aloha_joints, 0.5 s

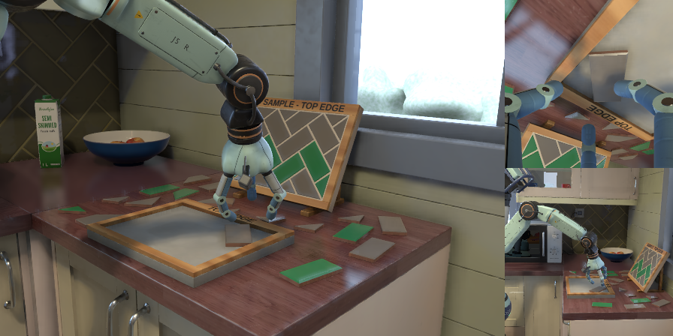R joints 4 24 87 20 48 -129, 582 20 87, 25 22 -94, -42 90 10, 66, tips 0 -41 147, 36 20 147, -35 20 147. Torso joints 232. Base. Camera 86 -689 359, 56 80 -22, 82 -57 1
[0.068, 0.417, 1.516, 0.344, 0.829, -2.257, 0.46, 0.000, -0.041, 0.147, 0.036, 0.020, 0.147, -0.035, 0.020, 0.147, 0.232, 0.000, 0.000, 0.000]

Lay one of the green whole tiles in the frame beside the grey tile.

[0.069, 0.426, 1.505, 0.344, 0.834, -2.259, 0.47, 0.000, -0.041, 0.147, 0.036, 0.020, 0.147, -0.036, 0.020, 0.147, 0.232, 0.029, -0.009, 0.030]
